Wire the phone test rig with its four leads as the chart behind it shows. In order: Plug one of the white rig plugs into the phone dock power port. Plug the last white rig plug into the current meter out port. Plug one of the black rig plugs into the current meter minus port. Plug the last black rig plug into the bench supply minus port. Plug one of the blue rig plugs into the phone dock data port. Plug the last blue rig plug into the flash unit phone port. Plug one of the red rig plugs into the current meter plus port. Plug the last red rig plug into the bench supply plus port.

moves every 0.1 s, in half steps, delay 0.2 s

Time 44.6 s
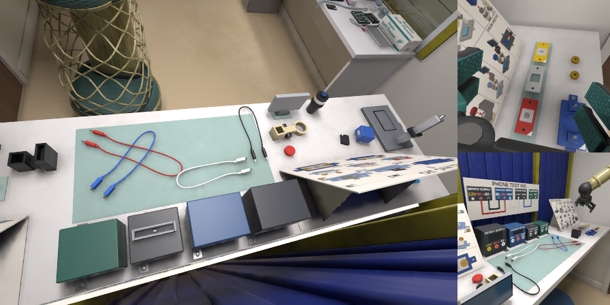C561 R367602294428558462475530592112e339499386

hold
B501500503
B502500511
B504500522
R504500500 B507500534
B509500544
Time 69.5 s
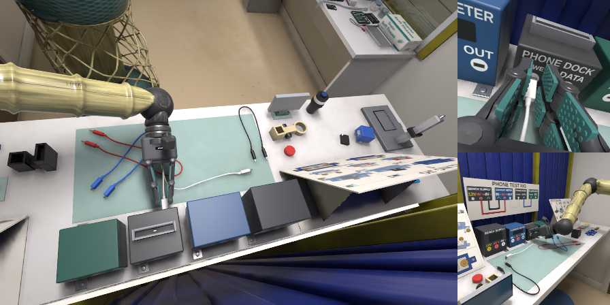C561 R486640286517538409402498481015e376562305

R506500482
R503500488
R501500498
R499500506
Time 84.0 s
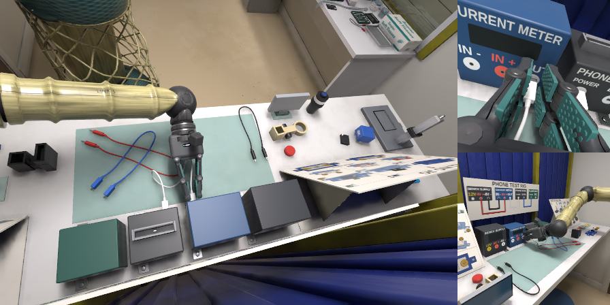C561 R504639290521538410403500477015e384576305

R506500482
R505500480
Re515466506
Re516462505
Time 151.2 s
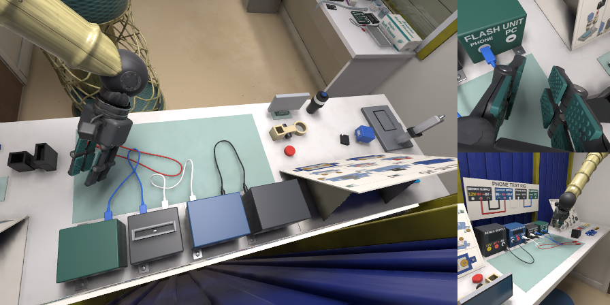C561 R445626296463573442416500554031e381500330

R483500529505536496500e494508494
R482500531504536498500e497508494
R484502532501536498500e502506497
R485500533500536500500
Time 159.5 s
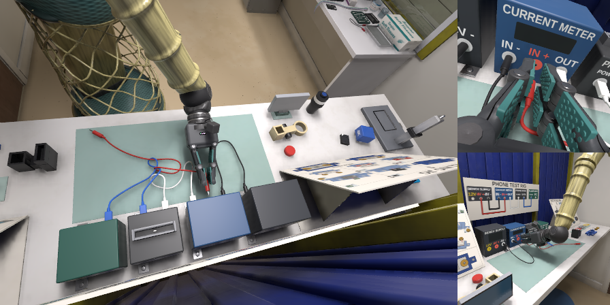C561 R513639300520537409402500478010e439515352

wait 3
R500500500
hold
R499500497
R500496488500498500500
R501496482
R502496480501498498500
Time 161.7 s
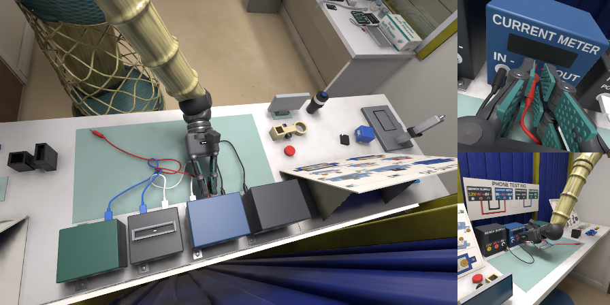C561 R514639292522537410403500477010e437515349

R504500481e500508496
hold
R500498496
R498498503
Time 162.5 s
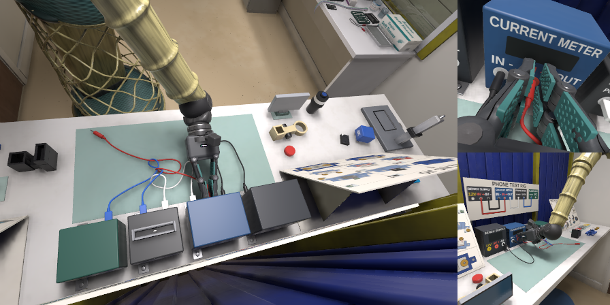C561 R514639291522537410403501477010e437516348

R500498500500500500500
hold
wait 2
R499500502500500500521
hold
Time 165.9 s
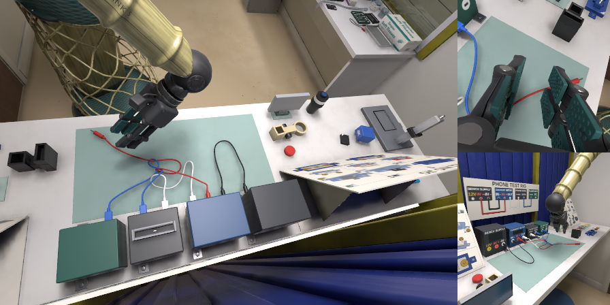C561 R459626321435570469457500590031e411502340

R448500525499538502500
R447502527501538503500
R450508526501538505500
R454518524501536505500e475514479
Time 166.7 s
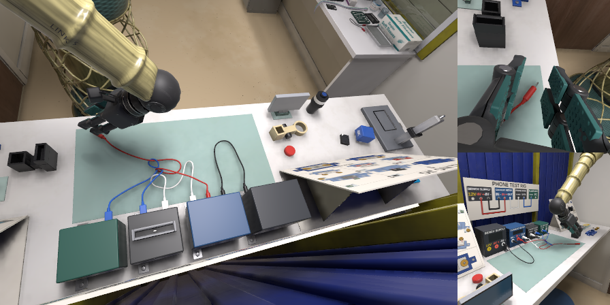C561 R438631331426566508511500599031e400504333

R494536503501514503500
R496520502
R500504500500502500500
hold
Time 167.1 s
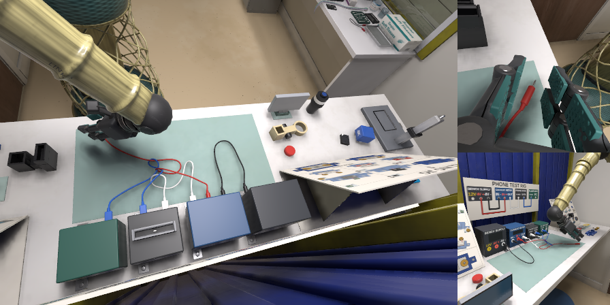C561 R436640332426564520527500596031e400511328

hold
R502506501504508509500
R502514501507516520500
R503520499509520524500
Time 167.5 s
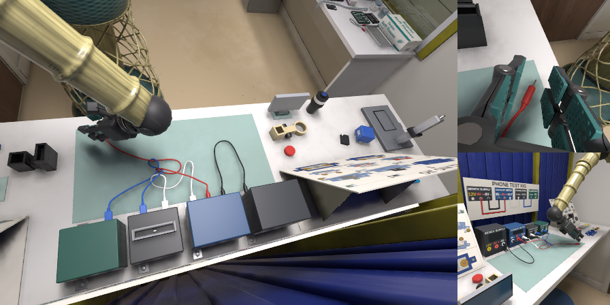C561 R436640332426564522528500596031e400512328

R503518499509520524500
R503518499510520522500e527554486
R504518498509518519500e522554485
R504518498506510513500e517538491
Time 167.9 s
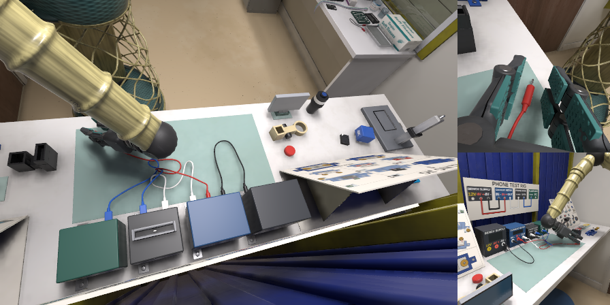C561 R436644332421548537542500591031e408521326

R502516501
hold
hold
hold
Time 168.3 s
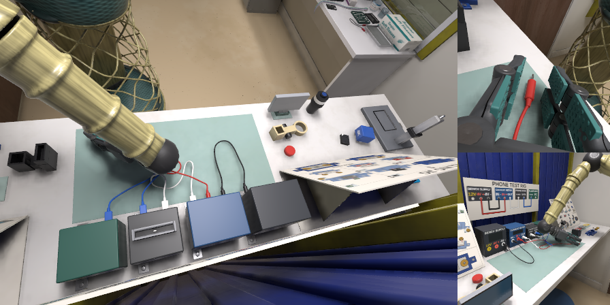C561 R437648332420540544548500588032e411529324

R499502502500500500490
R499502502500500500490
R499502502500500500471
hold
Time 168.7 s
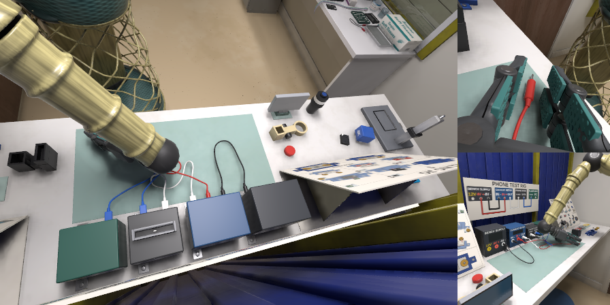C561 R437648332420540544548500588022e412529324

hold
hold
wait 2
R503476499498496496500
R505448499497490494500
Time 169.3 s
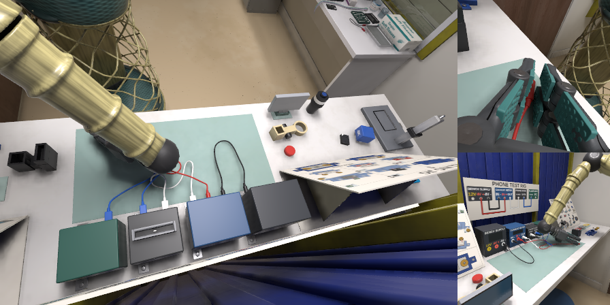C561 R437648332419540544548500588010e412529324

R508432502495482488500e479436520
R510436503493472484500e477434524
R520442498494468483500
R531450495494468483500
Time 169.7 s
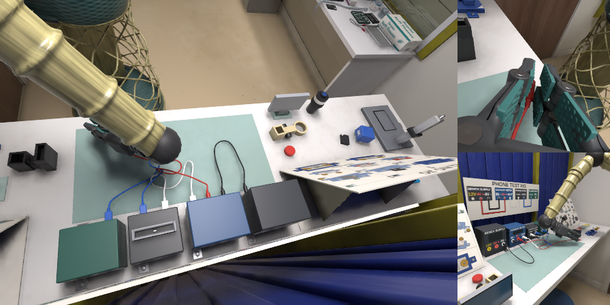C561 R438639332419545537541500591010e409520327

R543462493495468481500
R552474491497468482500
R557486489498468483500e513486517
R558496488500468484500e516494512
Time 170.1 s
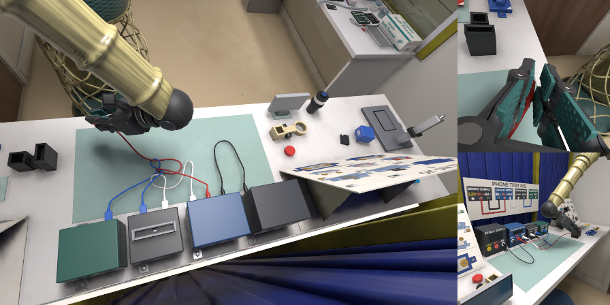C561 R444628331420558515518500598010e407509333

R559500486500466484500e519496511
R564500486500466484500e519498511
R564500486501466487500e519500511
R566500486501464487500e521502512
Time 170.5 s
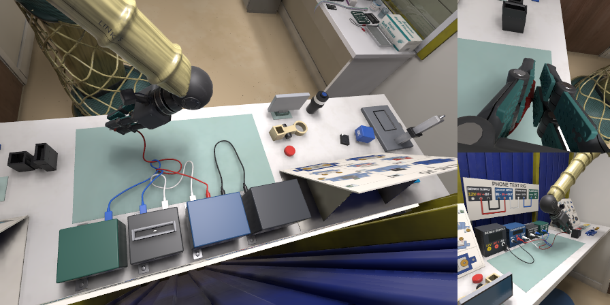C561 R457626328426567495493499600010e411506336

R569502485503462488500e522504510
R569500485503464490500e524506510
R570500483502464492500e526506511
R570500483501462494500e528508512
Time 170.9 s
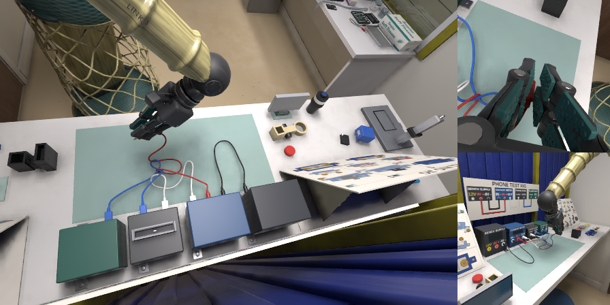C561 R472626324437574478466500594010e415507339

R573500482499462497500e531510514
R576500484498462499500
R576500484497462501500
R574500485497462501500
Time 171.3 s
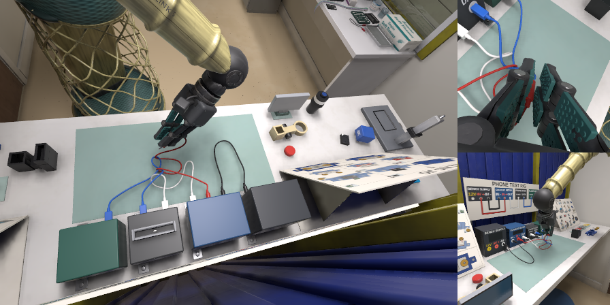C561 R487626320448577463442500581010e422509341

R573500487496464502500e536514518
R573500487493462505500e537516519
R573500487490462506500e540512526
R574500488488462505500e540510530
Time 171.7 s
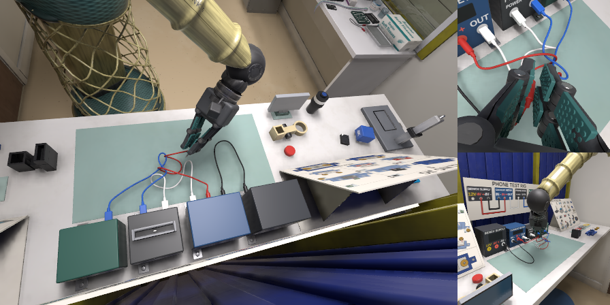C561 R504626317459575448422500562010e431511346

R573500490486464504500e538510529
R571500490486466504500e536510530
R567500493485466503500e534508529
R565498492482466503500e532508528
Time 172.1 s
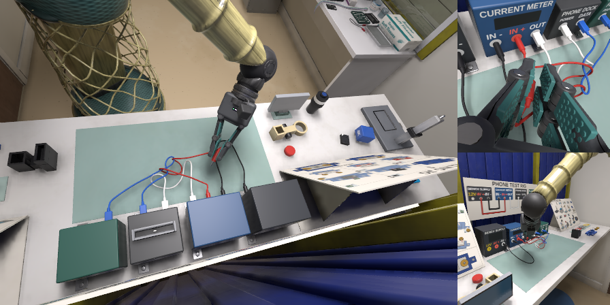C561 R520626314472569433408500538010e440514352

R562498492482466503500
R562504492483466502500
R561510491482468499500
R556516491480468498500e527518521
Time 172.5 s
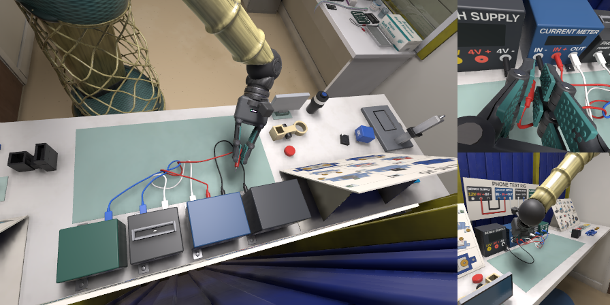C561 R535626312488559420401500514010e447517359

R546528490479466497500e524524514
R533542487480468498500e523528511
R517550487486478496500e520532505
R505548491492486498500e515530497
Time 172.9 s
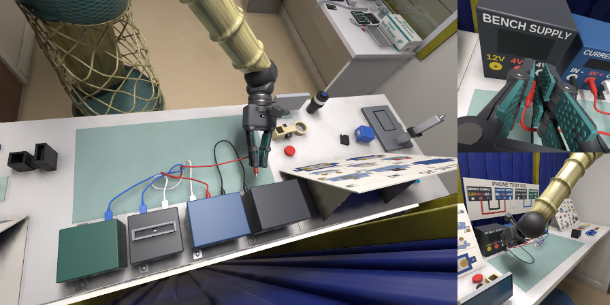C561 R547629310509547412401500490010e453520363

R499530495
hold
R498500499
R500500500
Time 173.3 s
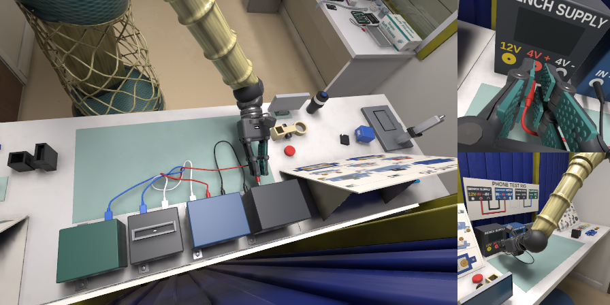C561 R549638308520540411402500478010e457526364

R501500498
R501500491498498499500
R499500481497496498500
R500500479
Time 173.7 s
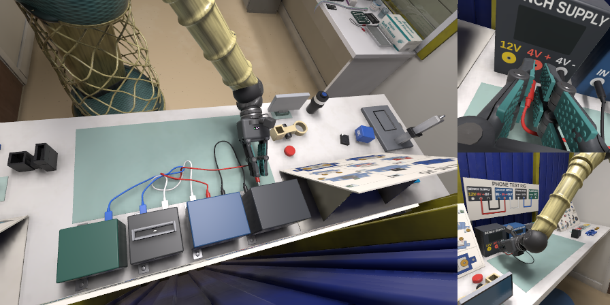C561 R549639308520540411402500478010e457526364

R503500483
R504498489
R503498490
R502500489
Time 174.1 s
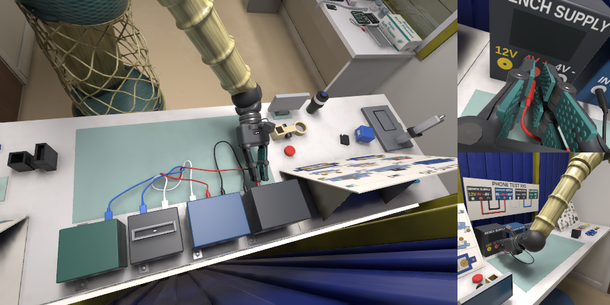C561 R550639304522539410403501476010e456527363

R502500489
R502500492
hold
hold
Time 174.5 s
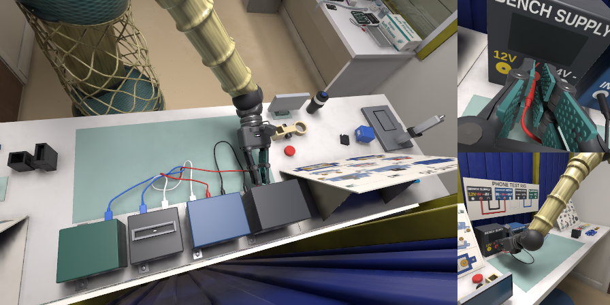C561 R550639302522539411403501476010e456528362

R503500488
R505500480
R505500480e497510489
R504500477
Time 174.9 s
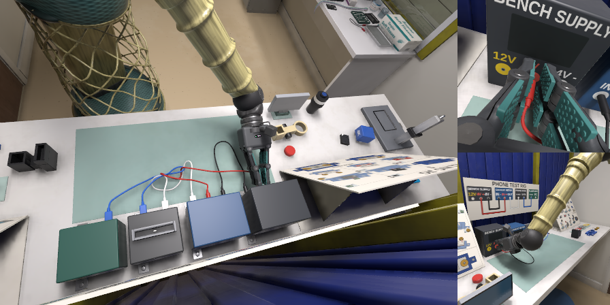C561 R550639301522539411403501476010e456528362

hold
hold
R500500496
R499500502
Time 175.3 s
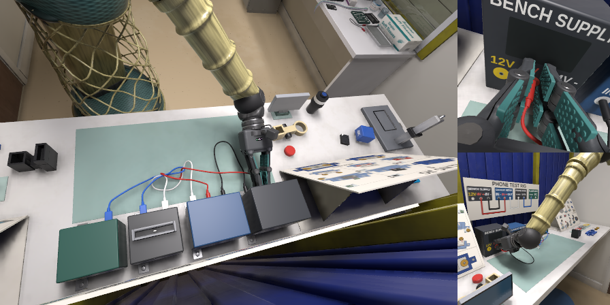C561 R551639300522540411403500476010e455529360

hold
R499500502
hold
hold
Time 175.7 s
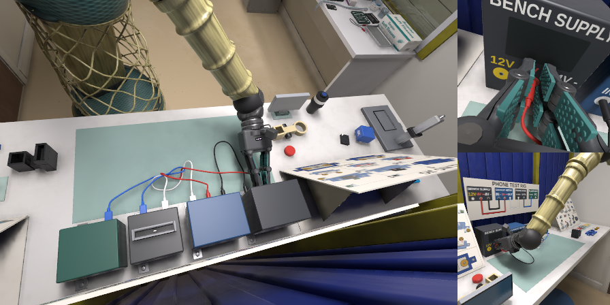C561 R551639300522539411403501476010e456529361

R499500502500500500522
hold
hold
hold
R499484506
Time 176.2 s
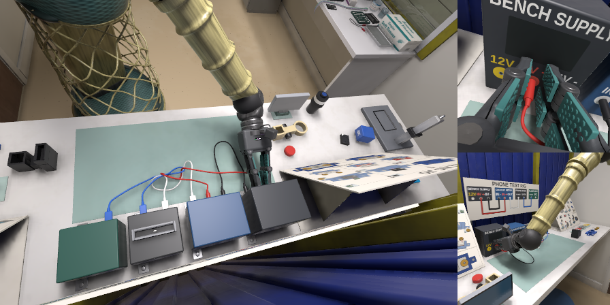C561 R551639300522539411403501476026e456529361

R495456516e487466506
R493434524508500502500e473446503
R491430527520502505500e456436493
R492434530530500508500e446438482
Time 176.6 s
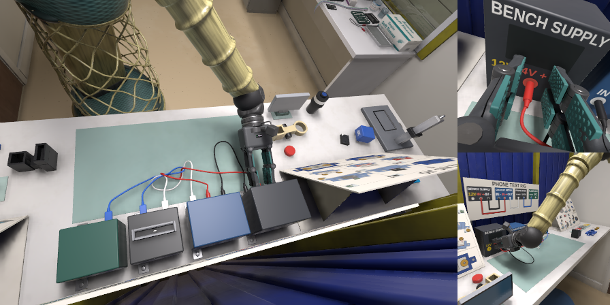C561 R550635301522539411403501476032e455525362

R491440534534500509500e442446476
R487440546536500510500e441450475
R485438561538500511500e440454476
R483434573533500508500e445454487
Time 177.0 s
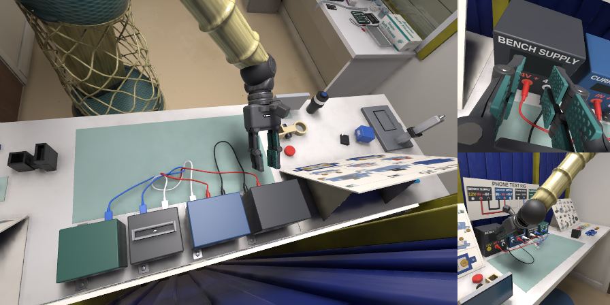C561 R548620308520556420403501476032e444512359

R479430580524500507500e452452500
R479436576514500504500e464456509
R485450565508500502500e476462514
R489468542
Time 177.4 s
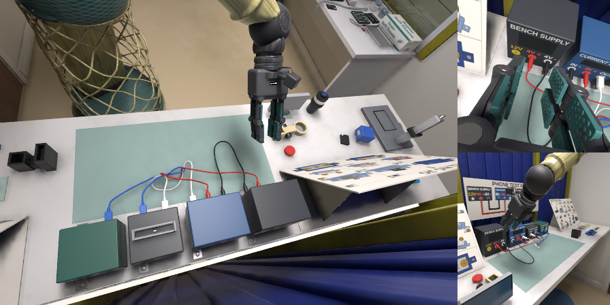C561 R545606323517574435403500476032e432501357

R497486517502500501500
hold
hold
hold
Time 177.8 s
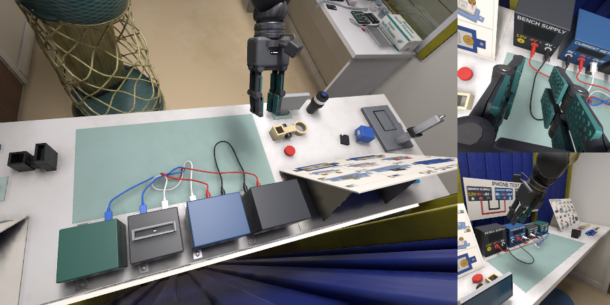C561 R542599333516576437403501476032e429495359

R499500502
hold
hold
hold
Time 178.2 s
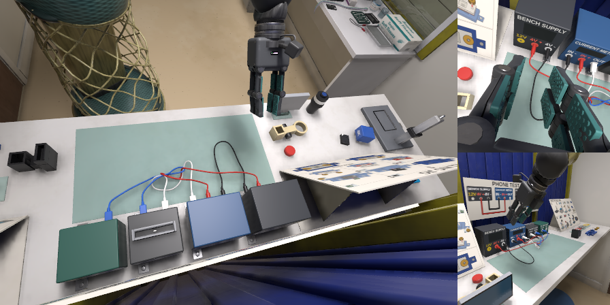C561 R542599333516576437403501476032e429495359

hold
hold
hold
hold
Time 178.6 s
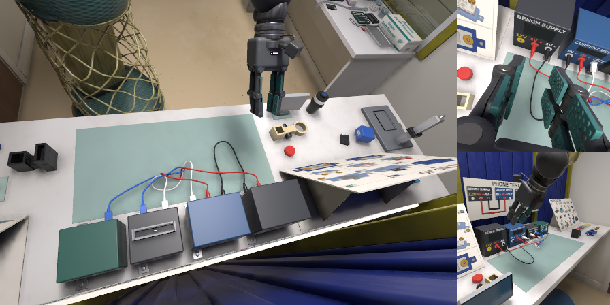C561 R542599333516576437403501476032e429495359

hold
hold
hold
hold
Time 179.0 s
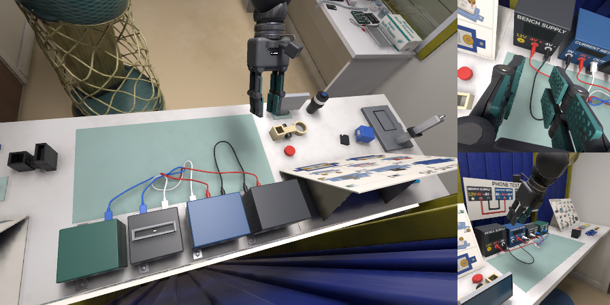C561 R542599333516576437403501476032e429495359

done
